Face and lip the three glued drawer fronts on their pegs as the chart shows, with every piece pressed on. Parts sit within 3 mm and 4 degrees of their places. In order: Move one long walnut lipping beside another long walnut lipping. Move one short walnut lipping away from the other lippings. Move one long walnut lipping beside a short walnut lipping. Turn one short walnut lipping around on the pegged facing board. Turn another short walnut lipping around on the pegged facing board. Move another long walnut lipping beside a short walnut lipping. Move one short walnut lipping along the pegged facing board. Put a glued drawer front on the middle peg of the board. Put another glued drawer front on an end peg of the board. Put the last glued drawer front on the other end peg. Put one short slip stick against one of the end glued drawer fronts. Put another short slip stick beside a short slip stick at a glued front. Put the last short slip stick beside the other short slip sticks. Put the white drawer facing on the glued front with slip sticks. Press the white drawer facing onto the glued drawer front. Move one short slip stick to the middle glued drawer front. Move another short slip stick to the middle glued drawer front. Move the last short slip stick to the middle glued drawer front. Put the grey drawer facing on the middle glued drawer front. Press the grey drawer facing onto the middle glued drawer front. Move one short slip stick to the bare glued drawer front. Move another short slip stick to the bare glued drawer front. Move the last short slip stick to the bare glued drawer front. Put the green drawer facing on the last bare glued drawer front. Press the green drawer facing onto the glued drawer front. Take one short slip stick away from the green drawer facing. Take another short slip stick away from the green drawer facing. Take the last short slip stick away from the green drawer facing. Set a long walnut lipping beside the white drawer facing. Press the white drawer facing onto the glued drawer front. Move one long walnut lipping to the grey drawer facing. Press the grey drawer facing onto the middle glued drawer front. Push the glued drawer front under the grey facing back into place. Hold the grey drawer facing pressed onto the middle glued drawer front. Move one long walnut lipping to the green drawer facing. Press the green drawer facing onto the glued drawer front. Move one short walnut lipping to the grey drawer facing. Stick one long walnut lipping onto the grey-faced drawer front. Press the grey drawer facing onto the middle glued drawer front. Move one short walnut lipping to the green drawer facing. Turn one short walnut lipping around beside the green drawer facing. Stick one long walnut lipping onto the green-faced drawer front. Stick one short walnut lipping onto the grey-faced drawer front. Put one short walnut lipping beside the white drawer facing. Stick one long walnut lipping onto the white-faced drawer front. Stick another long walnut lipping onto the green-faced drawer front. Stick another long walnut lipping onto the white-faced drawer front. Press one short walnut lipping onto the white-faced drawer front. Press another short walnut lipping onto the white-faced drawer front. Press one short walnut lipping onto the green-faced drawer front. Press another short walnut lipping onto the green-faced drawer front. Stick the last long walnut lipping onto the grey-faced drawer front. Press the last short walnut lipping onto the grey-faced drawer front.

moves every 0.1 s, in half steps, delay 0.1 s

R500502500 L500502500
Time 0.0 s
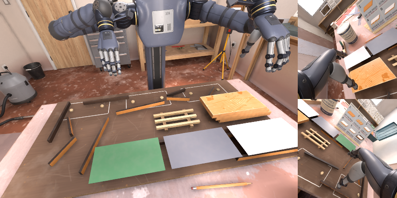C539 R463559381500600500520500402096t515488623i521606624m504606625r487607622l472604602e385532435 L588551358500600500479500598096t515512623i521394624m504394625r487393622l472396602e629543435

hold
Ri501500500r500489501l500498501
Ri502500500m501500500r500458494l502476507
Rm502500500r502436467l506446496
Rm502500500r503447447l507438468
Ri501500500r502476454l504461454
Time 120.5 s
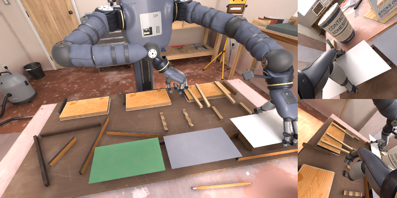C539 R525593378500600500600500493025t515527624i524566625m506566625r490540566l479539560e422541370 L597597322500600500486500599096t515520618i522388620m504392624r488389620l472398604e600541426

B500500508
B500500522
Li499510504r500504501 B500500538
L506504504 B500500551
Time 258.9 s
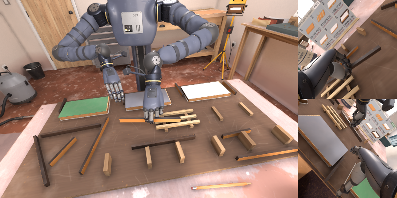C539 R452603394496600497544499410096t514473614i521621614m504622616r488622611l472617592e367564444 L497600343499600499506501600005t515465624i523445625m506445625r491460559l479460554e566543414

L591504549502492499500t501486495m499507496r499499498l500499498
L591502549500492500500t501487496i499507498r499499499
L591504549500492500500t501488496i499506498m499506497r499499499
L590506547502492499500r500498499
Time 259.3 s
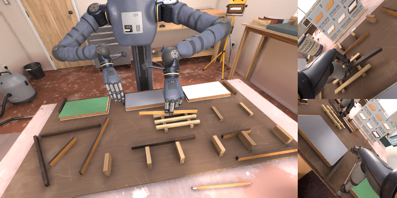C539 R452603394496600497544499410096t514473614i521621614m504622616r488622611l472617592e367564444 L517600354500600499500501600005t515465624i524445625m506445625r490459557l478458551e584541425

L590508547502492499500e561480566
L588512548503492501500t501489497i499505498e558474569
L588516548501492502500
L587522547500492500500
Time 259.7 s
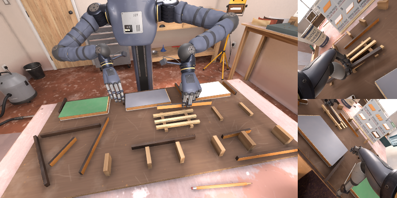C539 R452603394496600497543499410096t514473614i521621614m504622616r488622611l472617592e367564444 L537601365500600500493500600005t515465624i524445625m506445625r490457556l478458551e597538440

L585524546502492499500
L576526541502494499500
L563526534500494500500
L542528522
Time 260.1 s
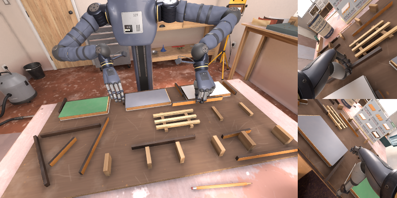C539 R452603394496600497544499410096t514473614i521621614m504622616r488622611l472617592e367564444 L555606375500600500488500599005t515465624i524445625m506445625r490457556l478458551e606535455

L520530510t501490497m499505498
L506522504
hold
hold
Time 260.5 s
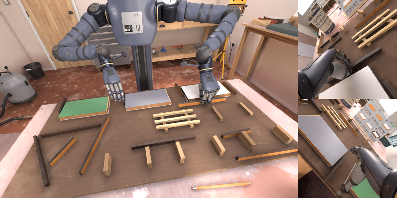C539 R452603394496600497543499410096t514473614i521621614m504622616r488622611l472617592e367564444 L561611378500600500486500599006t515465624i524445625m506445625r490457556l478458551e608534460

hold
L499504498t500495499i499502499m500503499
Lt500501500i500501500m500501500
Lt500501500i500498500m500498500
Lt500502500i500497500m500497500
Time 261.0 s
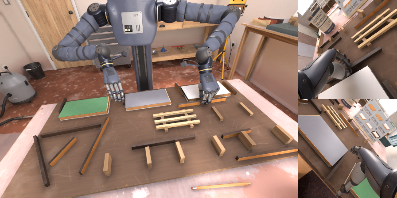C539 R452603394496600497543499410096t514473614i521621614m504622616r488622611l472617592e367564444 L561611378500600500486500599007t515466625i524444625m506445626r490457556l478458551e607534459

Lt500503500i500496500m500495500
Lt500508500i500491500m500490500r500501502l500501501
Lt500513500i500485500m500484500r500503503l500500503
Lt500510500i500486500r500502506l501502505
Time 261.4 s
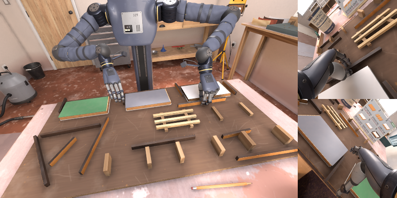C539 R452603394496600497543499410096t514473614i521621614m504622616r488622611l472617592e367564444 L561611378500600500486500599016t515470625i524440625m506439626r490458556l478458551e607534459

Lt500507500i500491500r500501504l500501503
L501502502t500507500r500500503l501503504
Lt500507500r500500502
Lt500508501r500500502l501501503
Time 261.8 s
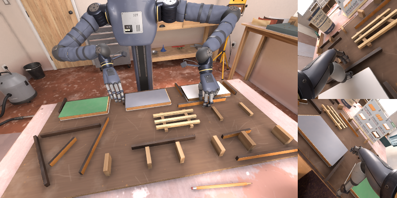C539 R452603394496600497543499410096t514473614i521621614m504622616r488622611l472617592e367564444 L561611378500600500486500599035t515476624i524426625m506426625r490460562l479462557e607534459

L500502500502498499500t500509501r500500502
L501502493504498500500t500510501r500500502
L502502490510500502500r500500502l500499501
L502500495514500502500t500507501r500500502
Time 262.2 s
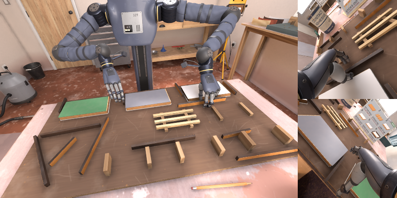C539 R452603394496600497543499410096t514473614i521621614m504622616r488622611l472617592e367564444 L561611377500600502486498599039t515481624i524426625m506426625r490460565l479461559e607535458

L501498497517500503500t500505500
L499496498519500502500
L499496498519500502500t499504500
L501498497517500503500t500502500
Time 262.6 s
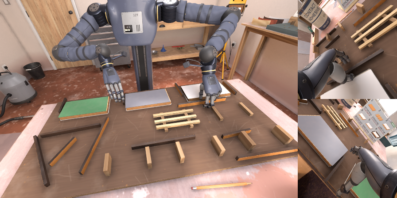C539 R452603394496600497543499410096t514473614i521621614m504622616r488622611l472617592e367564444 L561610376498599515486485598043t515484624i524426625m506426625r490460566l479461559e606535455

L502496499517500503500t500501500
L501494502517500503500t500497500
L500494504514500502500t500495500
L500498504514500502500
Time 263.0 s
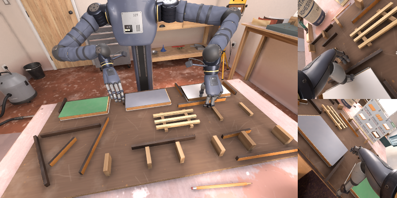C539 R452603394496600497544499410096t514473614i521621614m504622616r488622611l472617592e367564444 L561609377496596528486472595043t515484624i524426625m506426625r490460566l479461559e604535452

L502500504514500502500
L500500504514500502500
L501504506514500502500
L501510506512502501500
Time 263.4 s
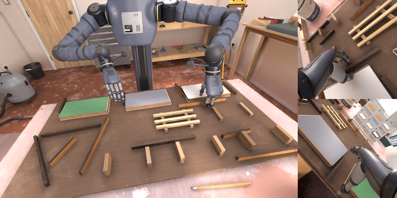C539 R452603394496600497543499410096t514473614i521621614m504622616r488622611l472617592e367564444 L561608379494592539487460591040t515481624i524426625m506426625r490460566l479461559e603535449

L500512509507500501500
L500508513504500500500
L500504518
L498502519500500500500
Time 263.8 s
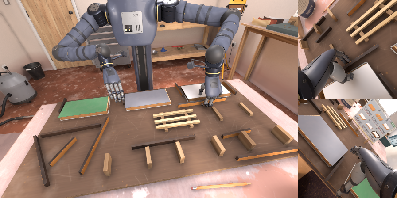C539 R452603394496600497543499410096t514473614i521621614m504622616r488622611l472617592e367564444 L561609381494590543487457589040t515481624i524426625m506426626r490460566l479461559e603535448

L496504520
L497504517
L500502513
L500502509
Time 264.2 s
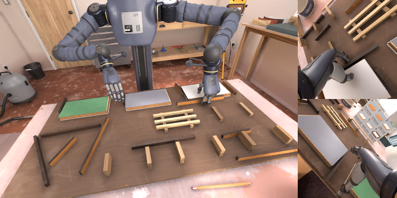C539 R452603394496600497543499410096t514473614i521621614m504622616r488622611l472617592e367564444 L560609385494590542487457589040t515481624i524426625m506426626r490460566l479461559e604535451

L498502505
L499502503
L499502503
L499502503
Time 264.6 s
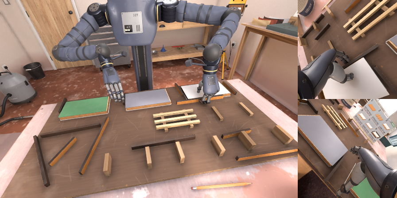C539 R452603394496600497543499410096t514473614i521621614m504622616r488622611l472617592e367564444 L560609386494590542487457589040t515481624i524426625m506426626r490460566l479461559e605535452

L500502504
hold
L499502503
L500504504
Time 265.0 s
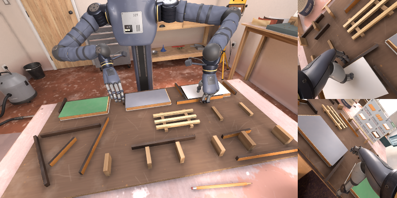C539 R452603394496600497543499410096t514473614i521621614m504622616r488622611l472617592e367564444 L560609387494590542487457589040t515481624i524426625m506426626r490460566l479461559e605535453

hold
Lm501501500
Li500501500
hold
Li500502500
Lm500502499
hold
L501500497i499502500
L502498490e499490494
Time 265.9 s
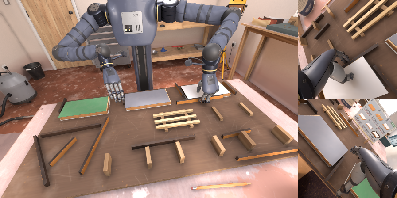C539 R452603394496600497543499410096t514473614i521621614m504622616r488622611l472617592e367564444 L560609387494590542487457589040t515481624i524426626m507426625r490460566l479461559e605535453

L501486488
L498466492
L486464509500508500500i500499500m500499501
L466478530500520500500
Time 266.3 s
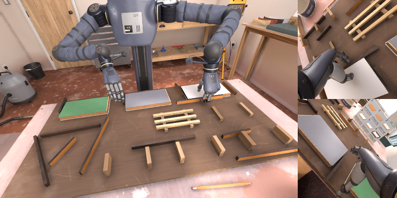C539 R452603394496600497543499410096t514473614i521621614m504622616r488622611l472617592e367564444 L560604386494590542488457590038t515481624i523427626m507427625r490460566l479461559e605532452

L450494549500528500500
L442500555500534500500
L439502557500536500500
L437502557501536502500
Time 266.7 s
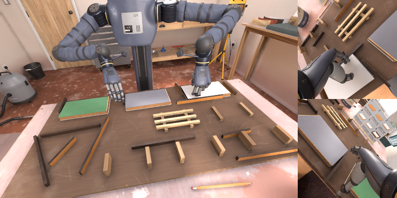C539 R452603394496600497543499410096t514473614i521621614m504622616r488622611l472617592e367564444 L551602395502591542505458590039t515480624i523426626m507426626r490460566l479461559e606532454

L436502556503536501500
L440502554502534499500
L453508545500528500500
L470518530501518502500
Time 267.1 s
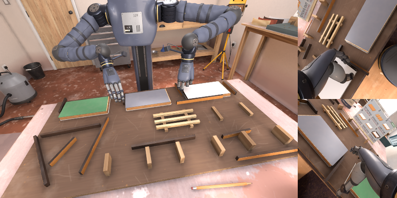C539 R452603394496600497543499410096t514473614i521621614m504622616r488622611l472617592e367564444 L536602408515590540531457585039t515480624i523426626m507426626r490460566l479461559e604534451

L483528515501510502500
L494536505
L503532501
L509518500
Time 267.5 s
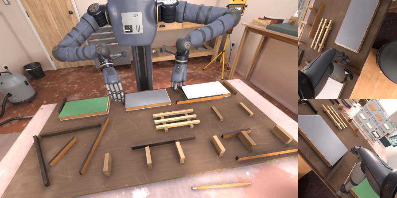C539 R452603394496600497543499410096t514473614i521621614m504622616r488622611l472617592e367564444 L533607411517590539537457583039t515480624i523426626m507426626r490460566l479461559e603536450

L512508501
L509504500
L509502500
L506502499
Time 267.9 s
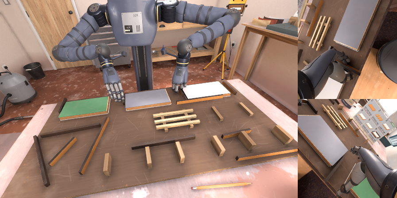C539 R452603394496600497543499410096t514473614i521621614m504622616r488622611l472617592e367564444 L535609411517590539537457583039t515480624i523426626m507426626r490460566l479461559e604536451

L504502500
L504502500
L505502497
hold
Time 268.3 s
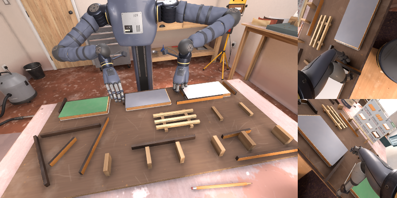C539 R452603394496600497543499410096t514473614i521621614m504622616r488622611l472617592e367564444 L536609411517590539537457583039t515480624i523426626m507426626r490460566l479461559e604536452

L504502498
L504502500
hold
L504504498
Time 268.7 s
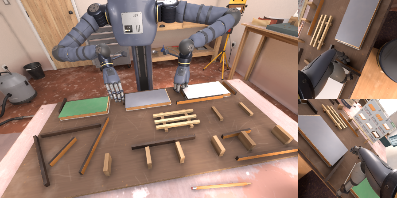C539 R452603394496600497543499410096t514473614i521621614m504622616r488622611l472617592e367564444 L537609411517590539537457583039t515480624i523426626m507426626r490460566l479461559e605536452

hold
L504502498
hold
L504502498
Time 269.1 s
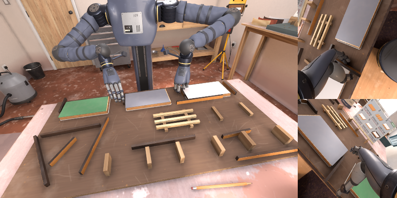C539 R452603394496600497543499410096t514473614i521621614m504622616r488622611l472617592e367564444 L537609411517590539537457583039t515480624i523426626m507426626r490460566l479461559e605535453

L504502500
L504502500
hold
hold
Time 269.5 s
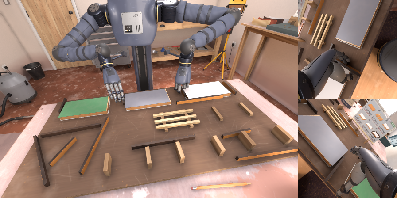C539 R452603394496600497543499410096t514473614i521621614m504622616r488622611l472617592e367564444 L538609411517590539537457583040t515480624i523426626m507426626r490460566l479461559e605535453

Lm499501499
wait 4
L502502499
hold
Lm500502500
hold
hold
L495500498
L488492499
L491474500498500501500
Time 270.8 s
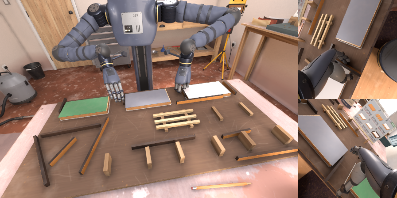C539 R452603394496600497543499410096t514473614i521621614m504622616r488622611l472617592e367564444 L538609410517590539537457583039t515480624i523426626m506427625r490460566l479461559e605535453

L500460500495500503500m500499500
L512470503486502507500
L521490507475502512500
L529502508468502516500
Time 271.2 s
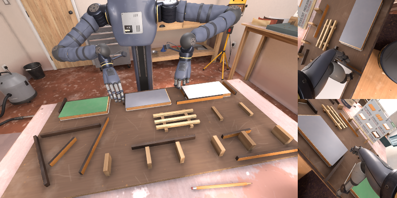C539 R452603394496600497544499410096t514473614i521621614m504622616r488622611l472617592e367564444 L537602410515593534538463585039t515480624i523426626m506427625r490460566l479461559e607533457

L529504510465504515500
L529506510465504515500
L529508508466502517500
L530508507467502518500
